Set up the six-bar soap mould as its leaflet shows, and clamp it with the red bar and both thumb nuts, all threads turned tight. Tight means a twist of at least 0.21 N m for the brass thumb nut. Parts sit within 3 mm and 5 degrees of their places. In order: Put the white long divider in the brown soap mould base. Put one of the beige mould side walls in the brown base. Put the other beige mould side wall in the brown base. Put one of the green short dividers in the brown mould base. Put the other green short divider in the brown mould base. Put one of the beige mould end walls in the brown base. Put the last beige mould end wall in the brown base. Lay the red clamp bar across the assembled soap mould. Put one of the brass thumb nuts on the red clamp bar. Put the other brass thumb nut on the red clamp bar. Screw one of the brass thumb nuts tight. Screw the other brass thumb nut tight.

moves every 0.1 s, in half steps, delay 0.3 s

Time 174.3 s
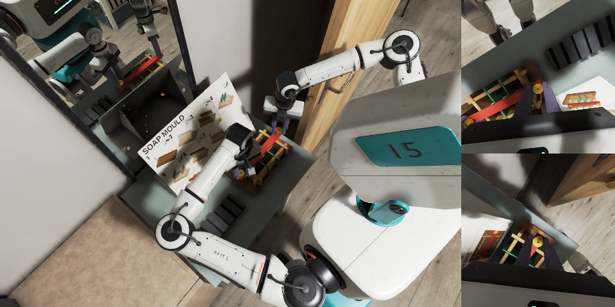C562 R533727394500600500589500455027e604633398 L496728350500600500404500471025e457666286

R500496500500506500500 L500496500500508500500
R502498499500480500500 L501500497500480500500
R502502499500438500500 L499502498500438500500
R502502499500402500500 L500502500500402500500
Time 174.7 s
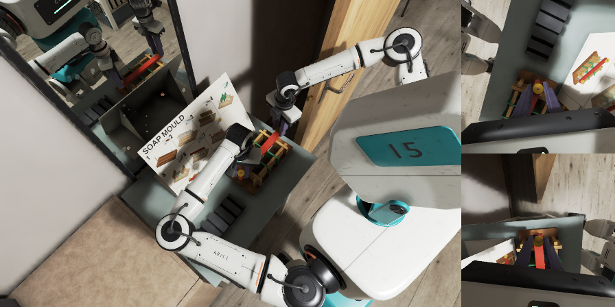C562 R533727394500600500558500419037e603631397 L496727350500600500402500518037e457666286

R500502500500386500500 L500500500500386500500e499494503
R500500500502382499500 L502500499500382500500
R500500500502382499500 L500500500499382498500
R500502500500384500500 L500500500499384498500
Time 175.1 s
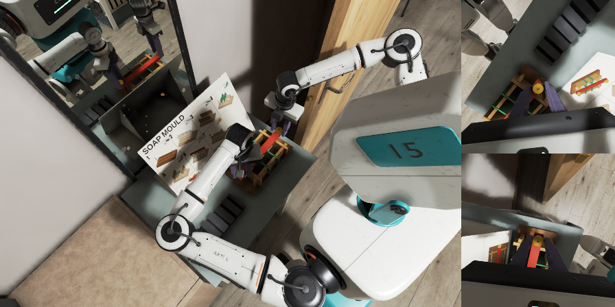C562 R533727394499600500592500461037e604635399 L496728350500600500406500465037e457666285

R500500500500384500500 L500500500500384500500
R500498500500384500500e505514504 L500500500500382500500e497492499
R500500500500384500500 L500500500500382500500
R500500500500384500500 L500498500500384500500
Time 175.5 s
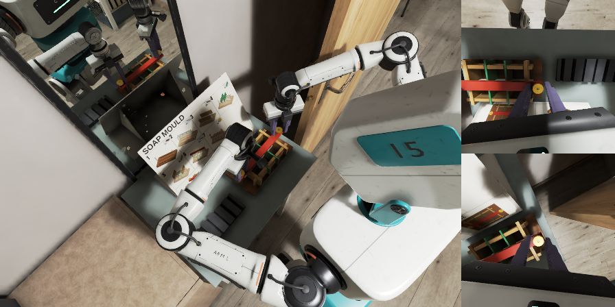C562 R533727394500600500588500547037e605640402 L496728350500600500469500405037e457666286

R500500500500382500500 L500500500500384500500
R500500500500382500500e503514505 L500500500500382500500
R500500500500384500500 L500500500500382500500
R500500500499384498500 L500500500500384500500
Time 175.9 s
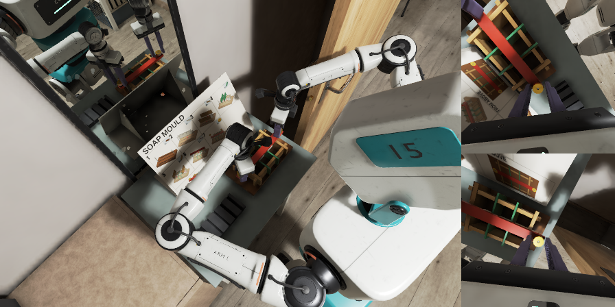C562 R533727394500600500519500598037e606644403 L496727350500600500554500416037e457665286

R500500500499382498500 L500500500500384500500
R500500500500382500500e502510503 L500500500500384500500
R500500500500384500500 L500500500500384500500
R500500500500384500500 L500500500500382500500e500492500
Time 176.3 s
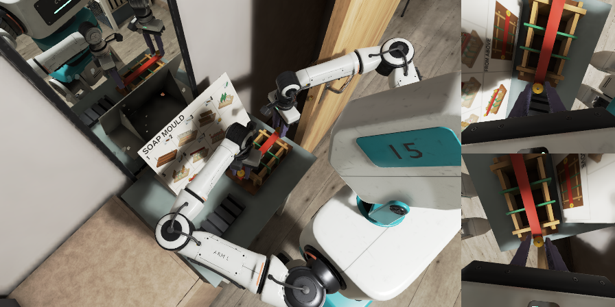C562 R533727394500600500435500576037e606648404 L496728350500600500600500490037e457665286

R500500500500384500500 L500500500500382500500
R500500500500384500500 L500500500500384500500
R502502499500384500500 L500502500500384500500
R500500500500382500500 L500500500500384500500
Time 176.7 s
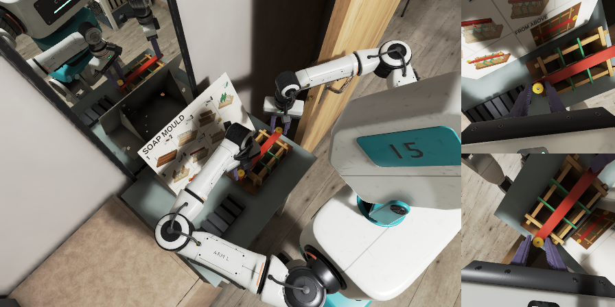C562 R533727394500600500400500497037e607649405 L496727350501600500570500572037e457664285

R500500500500382500500 L500500500500384500500e503490501
R498500501500390500484e499504498 L500500500498390501483
R501498502500424500500 L500498500498422501500
R500496500500460500500 L500496500500460500500
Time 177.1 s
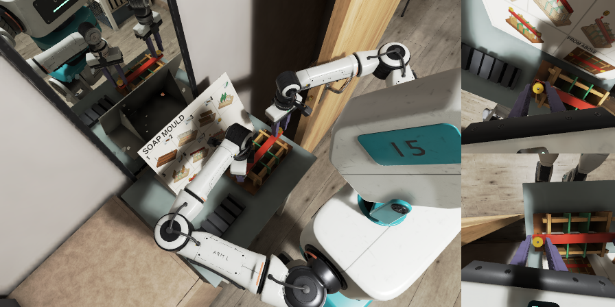C562 R533727394500600500440500420037e607653406 L496728350500600501489500599037e457663285

R502504499502484499500 L501502497500484500500
R499502498 L500500500
R499502498500500500500
R499502498500500500492
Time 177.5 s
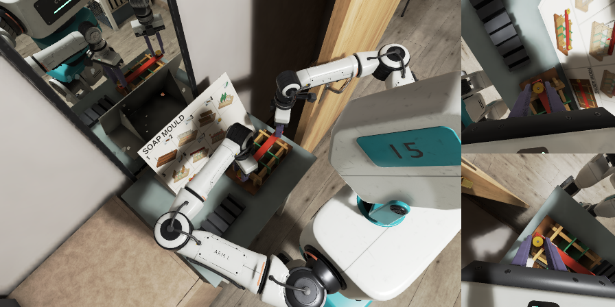C562 R533727394500600500484500401027e607653405 L496727350500600500443500582026e457662285

L500500500500500500494
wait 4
L500502500
hold
hold
R499502498500510500500 L500502500500510500500
R499502498500526500500 L500502500500526500500
R499502498500564500500 L500502500500562500500
R499502498500600500500 L500502500500598500500
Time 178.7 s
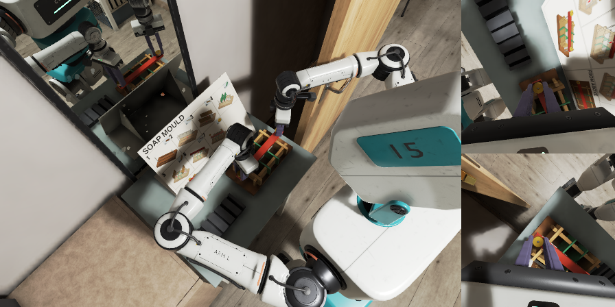C562 R533727394500600500485500401027e607653405 L496727350499600500443499582025e457662285

R499502498500614500500 L500502500500616500500
R499502498500616500500e498486497 L500502500500618500500
R499502498500618500500 L500502500500618500500
R500502500500618500500 L500502500500618500500
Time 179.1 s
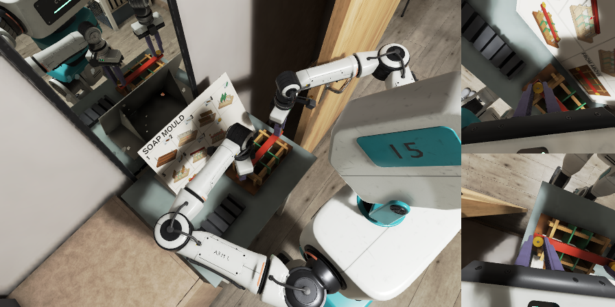C562 R533727394500600500434500425027e607652405 L496727350500600500494499600025e457663285

R500502500500616500500 L500502500500618500500
R500502500500616500500e498488497 L500502500500616500500
R500502500500618500500 L500502500500616500500
R500502500500618500500e499484496 L500502500500618500500
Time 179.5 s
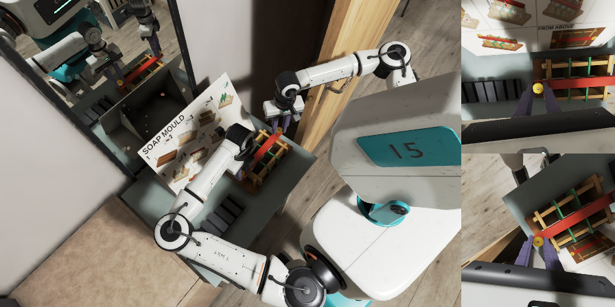C562 R533727394500600500400500504027e607650405 L496727350500600501575500566025e457664285

R500502500500616500500 L500502500500618500500
R502502499500616500500 L500502500500616500500
R502502499500618500500e499484496 L500502500500616500500
R502502499500618500500 L500502500500618500500
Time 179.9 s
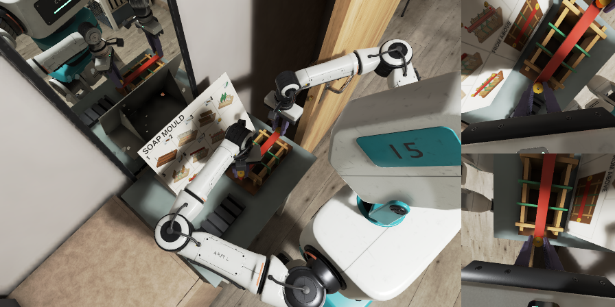C562 R533727394500600500441500580027e606646404 L496728349501600500599500483025e457665285

R502502499500616500500 L500502500500618500500
R502502499500616500500 L500502500500616500500
R502502499500616500500e496476491 L500502500500616500500e500496500
R501502497500616500500 L500502500500618500500
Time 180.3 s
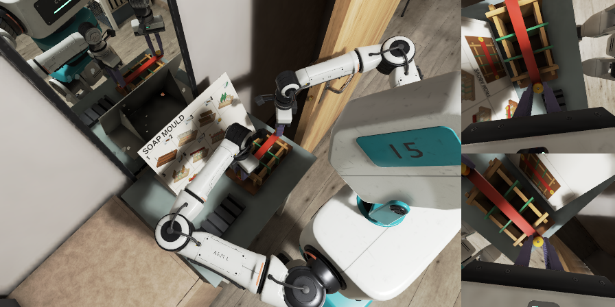C562 R533727394500600500526500597027e606643403 L496728350500600500549500413025e457666285

R501502497500618500500 L500502500500618500500
R501502497500618500500 L502502499500616500500
R501502497499616498500 L502502499500616500500
R501502497499616498500 L502502499500618500500
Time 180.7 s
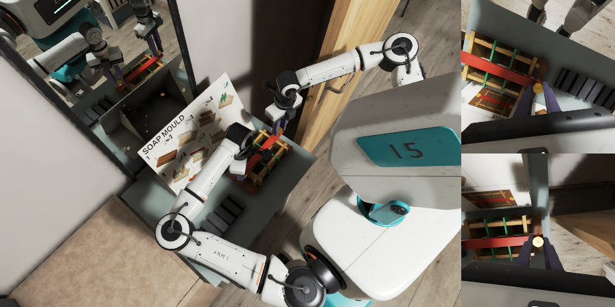C562 R533727394499600500591500541027e605638401 L496728350500600499463500407025e457666286

R501502497500616500500e491474487 L500502500500618500500
R501502497500610500510 L500502500500610500512
R499502498500578500500 L500502500500578500500
R499502498500538500500 L500502500500540500500
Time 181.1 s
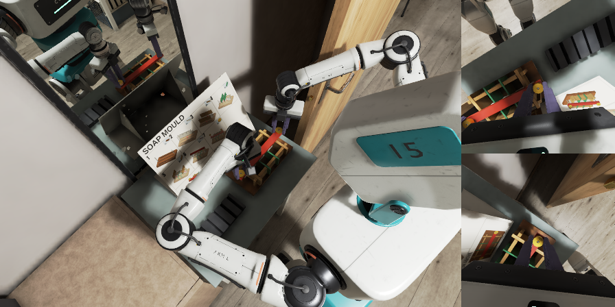C562 R533727394500600500589500455027e604634399 L496728350500600500404500471025e457666286

R500500500500506500500 L500502500500506500500
R500498500500480500500 L500502500500478500500
R500500500500438500500 L500500500500438500500
R500500500500400500500e504512507 L500500500500402500500e499492498
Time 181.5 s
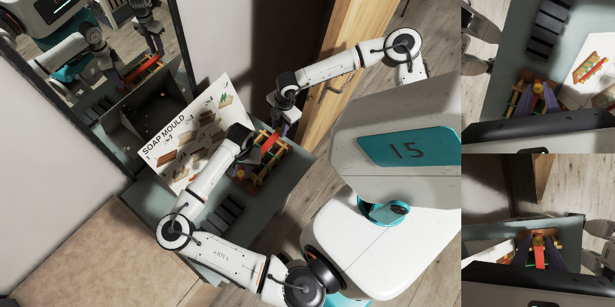C562 R533727394500600500558500419037e603632397 L496728350500600500402500519037e457667286

R500500500500386500500 L500500500500386500500
R500500500500384500500 L498498501500382500500
R498500501500384500500 L500500500500382500500
R498500501500382500500 L500500500500384500500
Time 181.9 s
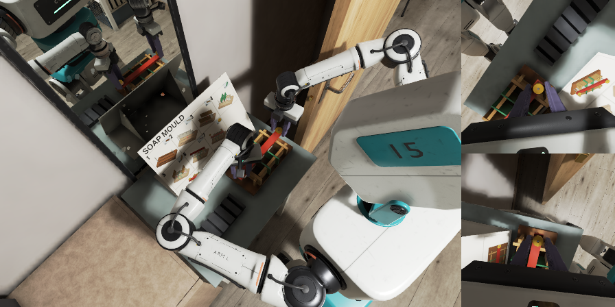C562 R533727394500600500592500461037e604635399 L496728350500600500406499465037e457666286

R500500500500382500500 L500500500500384500500
R500500500500384500500 L500500500500382500500
R500500500500384500500 L500500500500382500500
R500500500498384501500e503514505 L500500500500384500500e499492498
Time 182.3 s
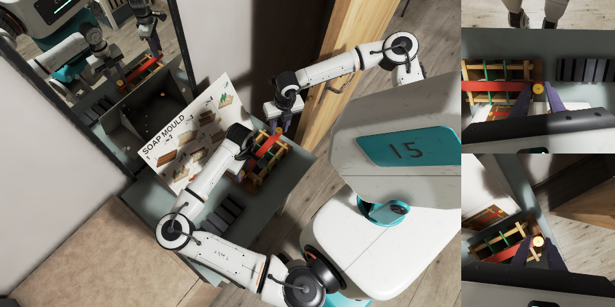C562 R533727394500600500588500547037e605640402 L496728350500600499469499405037e457666286

R502502499500384500500 L500500500500384500500
R500500500500382500500 L500500500501382502500
R500500500500382500500 L500500500501382502500
R500500500500384500500 L500500500500384500500
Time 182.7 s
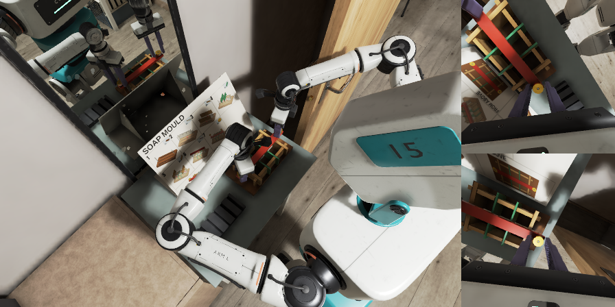C562 R533727394500600500519500598037e606644403 L496728350500600499554499416037e457665286

R500500500500384500500e499510503 L500500500500384500500
R500500500500384500500 L500500500500384500500
R500500500500382500500 L500500500500384500500
R500502500500382500500 L500500500500382500500
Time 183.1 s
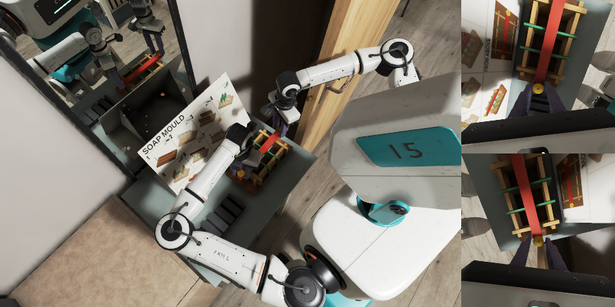C562 R533727394500600500435500576037e607647404 L496728350500600500600500490037e457665286

R500500500500384500500e498508501 L500500500500382500500e499492498
R500500500500384500500 L500500500500384500500
R500500500500384500500 L500500500500384500500
R500502500502384499500 L500502500500384500500
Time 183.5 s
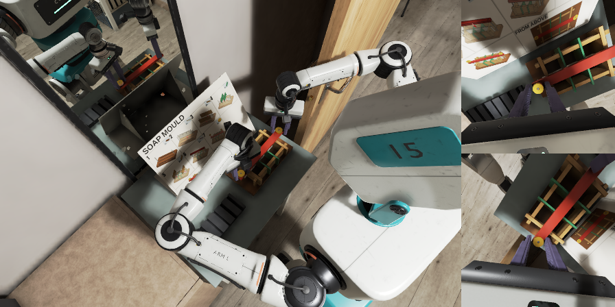C562 R533727394500600500400500497037e607650405 L496728350500600500570500571037e457664285

R500500500502382499500e496504501 L500502500500382500500
R499500498500388500484 L500500500500390500484
R500500500500424500500 L500500500500424500500
R501500502500460500500 L500500500498460501500
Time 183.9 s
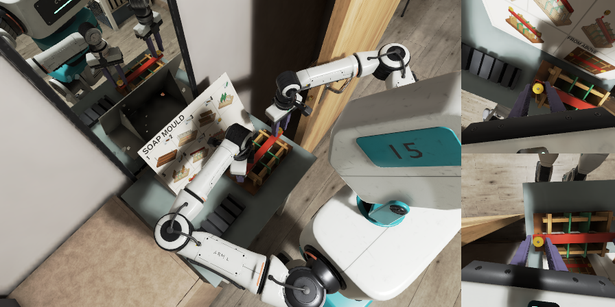C562 R533727394500600500439500421037e607653405 L496728350500600500489500599037e457664285

R500500500500484500500 L500500500498484501500
L500500500
hold
R499500498500500500492 L500500500500500500494
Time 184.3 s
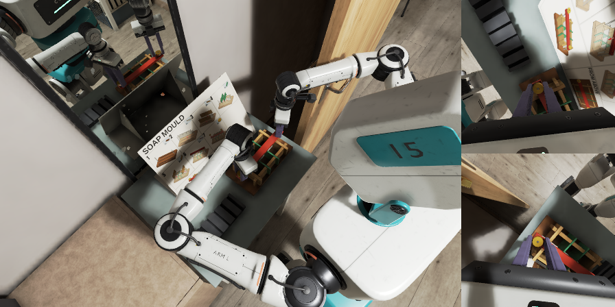C562 R533727394500600500485500401027e607653406 L496728350500600500443500582026e457663285

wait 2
R499500498500514500500 L500500500500514500500
R499500498500534500500 L500500500500532500500
R499500498500566500500 L500500500500566500500
R499500498500596500500e498488497 L500500500500596500500
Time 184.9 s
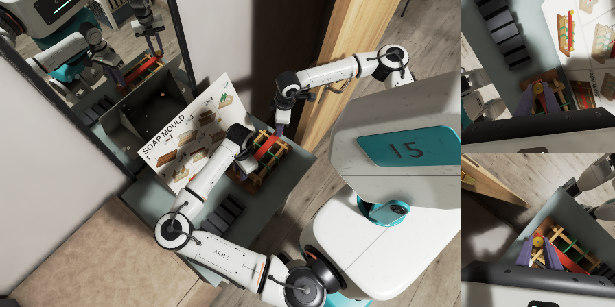C562 R533727394500600500481500402026e607653406 L496728350500600500446500584025e457663285

R499500498500610500500 L500500500500610500500
R499500498500614500500 L500500500500612500500
R500500500500614500500 L500500500500612500500e500498500
R500500500500612500500 L500500500500612500500
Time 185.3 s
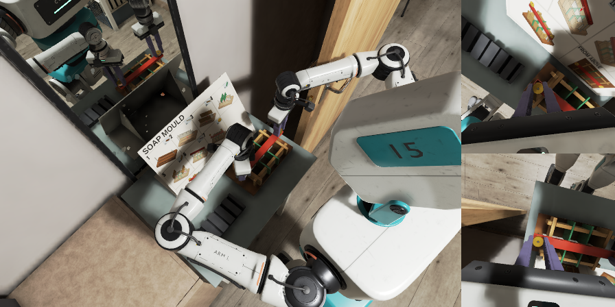C562 R533727394500600500426500433026e607652405 L496728350500600500508500600025e457664285

R500500500500612500500e498486497 L500500500500612500500
R500500500500612500500 L500500500500614500500
R500500500500612500500 L500500500500614500500
R500500500500612500500 L500500500500612500500
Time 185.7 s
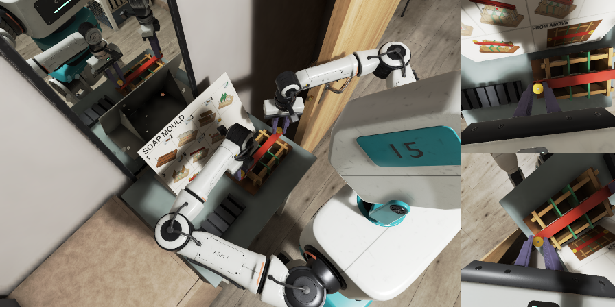C562 R533727394500600500401500513026e607649405 L496728350500600500580500560025e457664285

R500500500500614500500e499484496 L500500500500612500500
R500500500500614500500 L500500500500612500500
R500500500500612500500 L500500500500612500500
R502500499500612500500e498482494 L500500500500612500500
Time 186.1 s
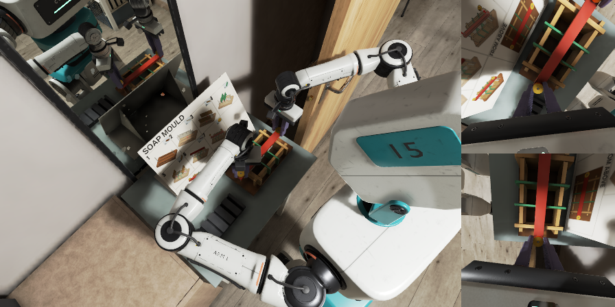C562 R533727394500600500445500584026e607647404 L496728350500600500598500478025e457665285

R502500499500612500500 L500500500500612500500e501494502
R502500499500612500500 L500500500500614500500
R499500498500612500504 L502500499498614501500
R499500498500614500500 L502500499500614500500
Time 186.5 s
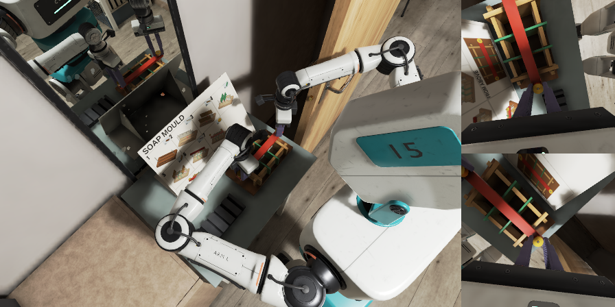C562 R533727394500600500527500596026e606643403 L496728350500600500548500412025e457665285

R500500500500614500500 L502500499500614500500
R500500500500610500500e494480492 L500500500500610500500
R500500500500588500500 L500500500498588501500
R500500500500560500500 L500500500500560500500
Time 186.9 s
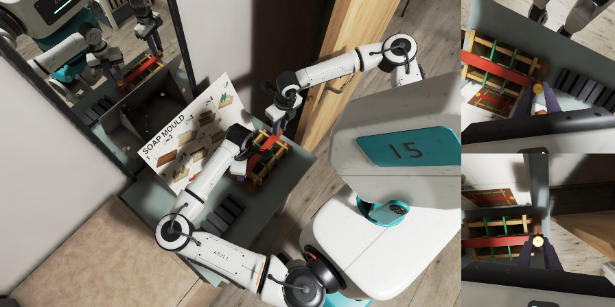C562 R533727394500600500590500544026e606640402 L496728350500600500466500406028e457666285

R500500500500532500490 L500500500500530500491
R500500500500512500490
hold
hold
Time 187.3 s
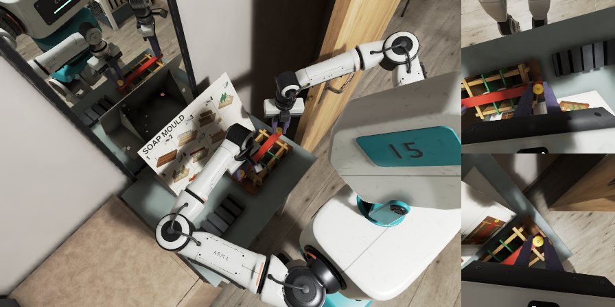C562 R533727394500600500600500498027e605638401 L496728349500600500427500432025e457666285

L498500501500502500504
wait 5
R499502503
hold
hold
R499502503500532500500 L500500500500532500500
R499502503500558500500 L500500500500556500500
R500502500502544499500 L500500500500544500500
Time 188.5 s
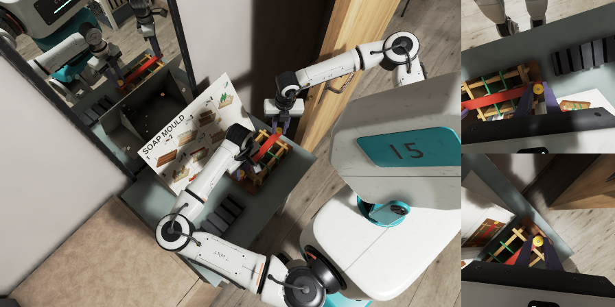C562 R533727394500600500600500497027e605638401 L496728349500600500426500433025e457666286

hold
hold
hold
R500502500498532501500
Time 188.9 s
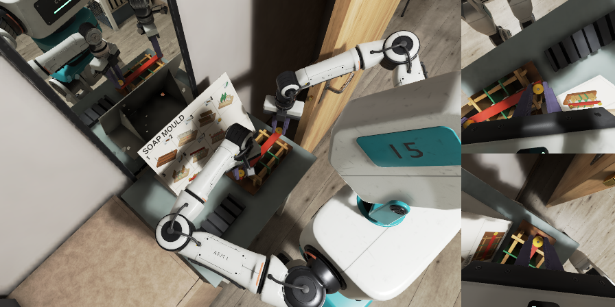C562 R533727394500600501595500470027e604636400 L496728349500600500411500454027e457666285

R500502500498558501500e496486493
R500502500500542500500
R500502500500514500504
hold
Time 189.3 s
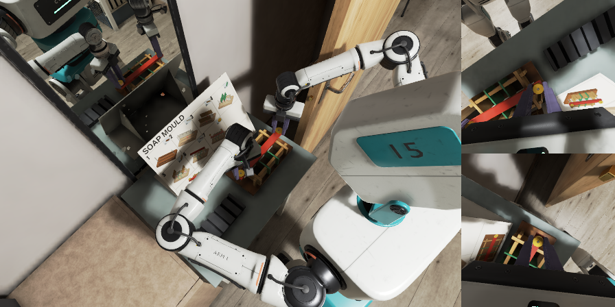C562 R533727394500600500589500455026e604635399 L496728350500600500411500455027e457666285

R500500500500504500500
hold
hold
hold
hold
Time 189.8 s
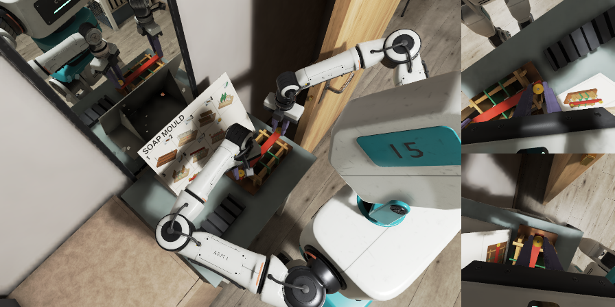C562 R533727394500600500584500446025e604634399 L496728350500600500411500455027e457666285

R500500500500534500500
R500500500500560500500
R500500500500544500500
R500500500500516500490
R500500500500504500490
hold
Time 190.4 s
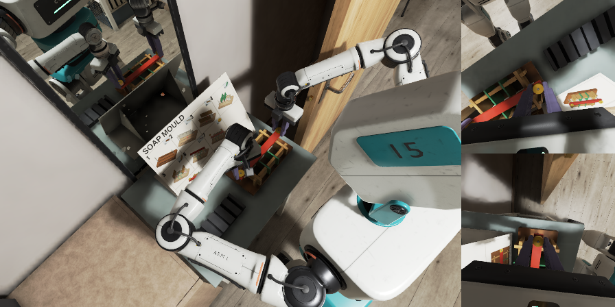C562 R533727394500600501567501426027e603633398 L496728350500600500411500455027e457666286

hold
hold
hold
hold
R500500500500502500523 L502500499500502500523
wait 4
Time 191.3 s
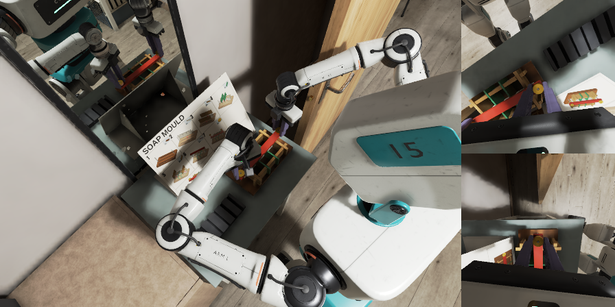C562 R533727394500600501565500424027e603633398 L496728350500600500411500455027e457666285

hold
R500490500 L498488501
R500468500 L498466501
R502442496 L497440492
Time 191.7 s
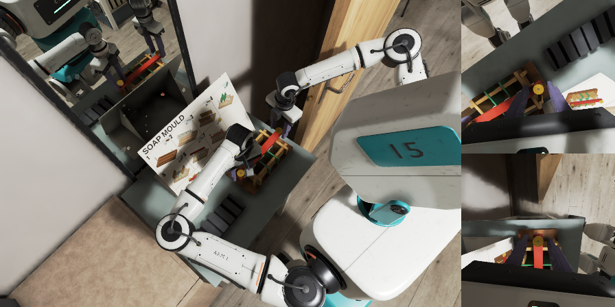C562 R533727394500600500565500424050e603633398 L496728349500600500410500456050e457666285

R509420489 L493418478
R515410483 L487410466
R520414479 L484416458e493442461
R519430478 L485432459e494440456
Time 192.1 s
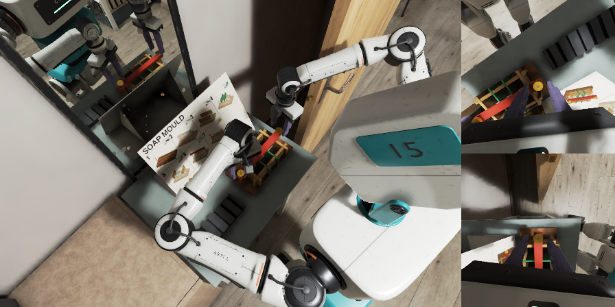C562 R534718394500600501565501424050e607628396 L496719348500600500410500456050e457661284

R515452483 L489452469
R508474490 L493474483
R503490498 L497490495
hold
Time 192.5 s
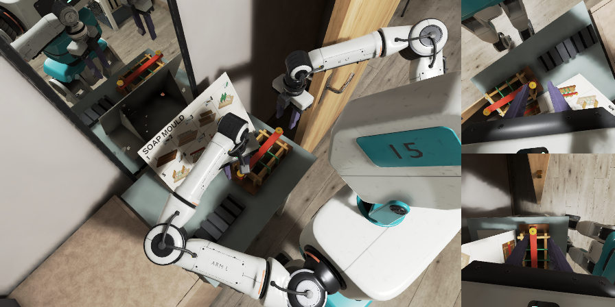C562 R538701389499600501565501424050e612622393 L493702340500600500410500456050e455650276

hold
hold
hold
hold
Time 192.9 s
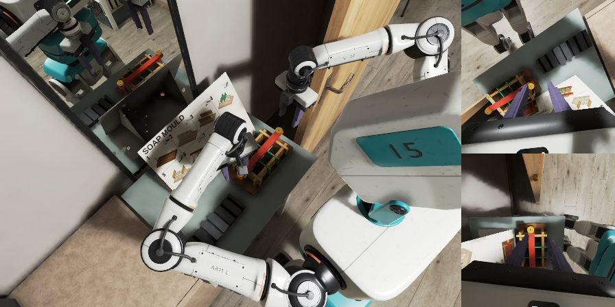C562 R538699389500600501565501424050e613621393 L492699338500600500410500456050e455650275

hold
hold
hold
hold
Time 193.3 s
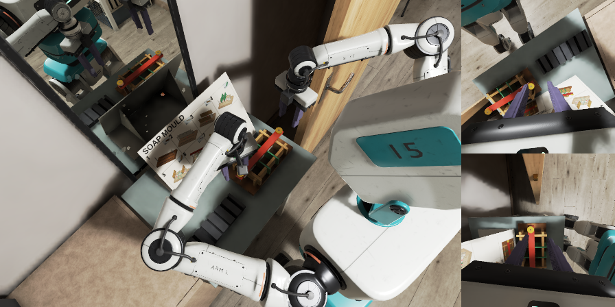C562 R538699388500600500565500424050e613621393 L492699338500600500410500456050e455650275

hold
hold
hold
hold
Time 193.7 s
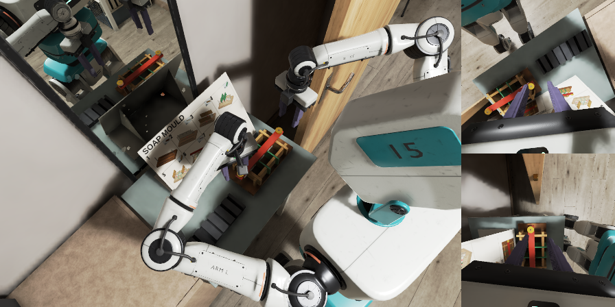C562 R538699388500600500565500424050e613621393 L492699338500600500410500456050e455650275

done
